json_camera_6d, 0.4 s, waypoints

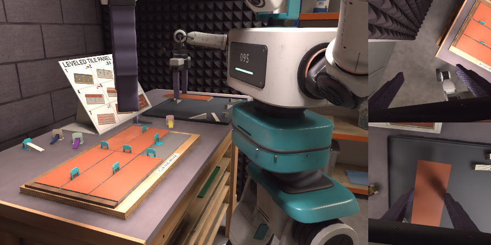R -16 -133 1362, 0 95 31, 41 -28 87, 75. L -84 -46 417, 0 95 31, -24 -30 92, 128. Base. Camera 1277, -1 -95 -31
{"right": {"position": [-0.016, -0.133, 1.362], "rotation": [-0.912, -0.124, 0.391, 0.410, -0.282, 0.867], "gripper": 0.075}, "left": {"position": [-0.084, -0.046, 0.417], "rotation": [-0.970, 0.079, -0.232, -0.245, -0.296, 0.923], "gripper": 0.128}, "base": [0.000, 0.000, 0.000]}

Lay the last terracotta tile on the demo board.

{"right": {"position": [-0.087, -0.096, 1.245], "rotation": [-1.000, -0.015, 0.005, 0.009, -0.313, 0.950], "gripper": 0.065}, "left": {"position": [-0.084, -0.045, 0.416], "rotation": [-0.970, 0.079, -0.232, -0.245, -0.296, 0.923], "gripper": 0.128}, "base": [0.000, 0.000, 0.000]}
